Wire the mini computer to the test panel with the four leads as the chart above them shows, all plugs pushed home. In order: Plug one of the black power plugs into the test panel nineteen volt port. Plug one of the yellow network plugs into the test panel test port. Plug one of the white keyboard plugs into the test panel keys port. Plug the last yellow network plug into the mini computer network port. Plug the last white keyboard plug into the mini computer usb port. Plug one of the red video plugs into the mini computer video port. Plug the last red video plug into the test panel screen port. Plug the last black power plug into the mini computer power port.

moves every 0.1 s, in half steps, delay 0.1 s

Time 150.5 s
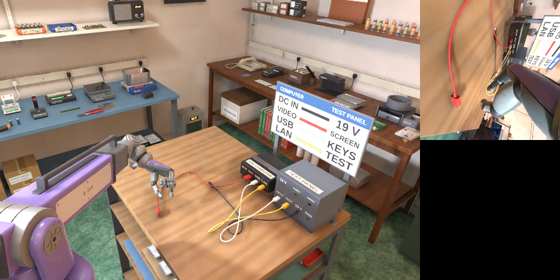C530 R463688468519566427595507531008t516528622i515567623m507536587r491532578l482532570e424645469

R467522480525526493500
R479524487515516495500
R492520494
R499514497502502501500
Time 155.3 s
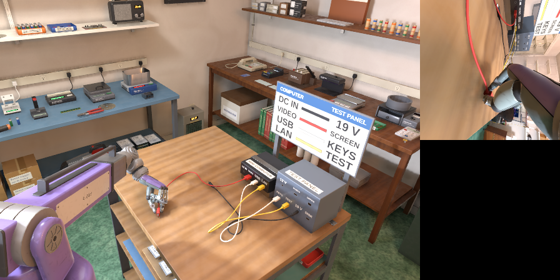C530 R457703466505574433600500508000t515540622i516561622m506536583r491529571l484530561e423655470

Rt501512496i501492498m500498496r500499496
R501492498t502514494i502489497m500499496r500499496l500501498
R503480497m501499496r500500496
R510462496497496503500t502514494i502488497m501499496r500500496
R521448491491492505500m500499496r500500496l500500499
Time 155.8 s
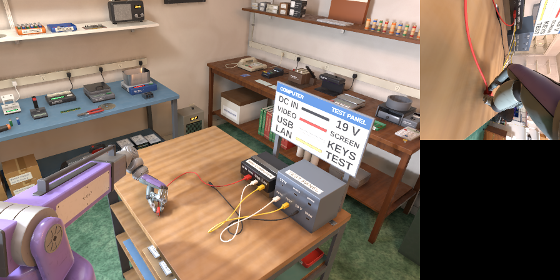C530 R457701466505574433600500508000t515541622i516562622m506535580r492529567l483531558e424652470

R537432485484484508500m500499496
R553424477476476512500t502516493i502484495m500499496r500500497
R567422474469470513500t503519492i503481494m500499496
R575430470465466516500t503521490i503479493m500499496
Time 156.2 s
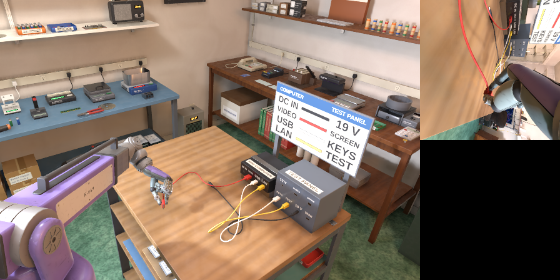C530 R465687463510566425598508520000t515541622i516561622m507534576r492528565l483531556e430642467

R579440472460462518500t504524488i504476492m500499496
R579452472460460518500t504526486i504474490m500499496
R575460475460460518500t504528485i505472489
R576464473460460518500t505528485
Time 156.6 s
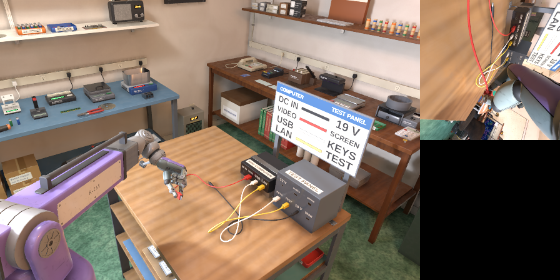C530 R479676458521549416590525537000t514541622i516561622m507533572r492529565l483531556e438637465

R576468473460458518500
R576472473458458517500
R574476472460458518500
R574480472460460518500
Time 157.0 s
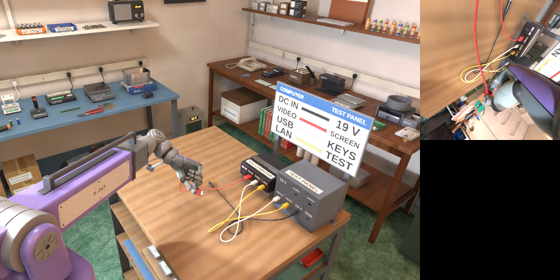C530 R497668452543526413570551550000t514541622i517560622m506533571r492529565l483531556e450634458

R574484472459460520500
R574488472459458520500
R572490472460458518500
R575492470460458518500
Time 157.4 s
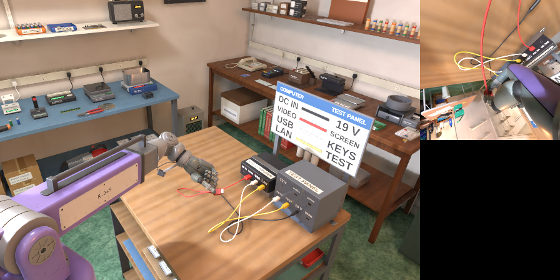C530 R511665448560512421551570550000t514541622i517560622m506533571r492529565l483531556e457633453

R577494471459458520500
R579498472459460520500
R580504475459460520500
R580510479460460518500t507528485
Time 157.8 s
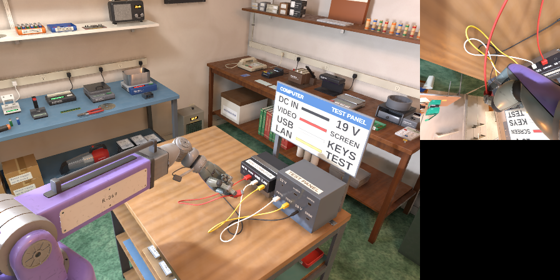C530 R529664443581501441525590536000t514541622i517560622m506533571r492529565l483531556e470633444

R580516484462460519500
R584520490463462517500
R589526500468468515500
R590532513475474513500
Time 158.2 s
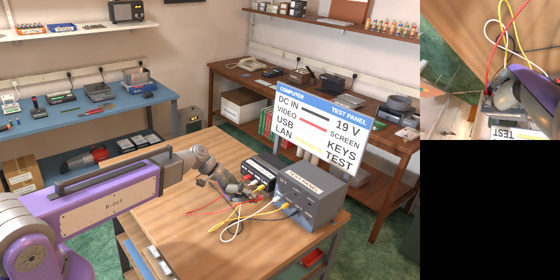C530 R546667442593499464507599515000t514541622i517560622m506533571r492529565l483531556e483636440

R588538528483480510500
R584538537489488506500
R576532542495494502500
R564524539499496502500
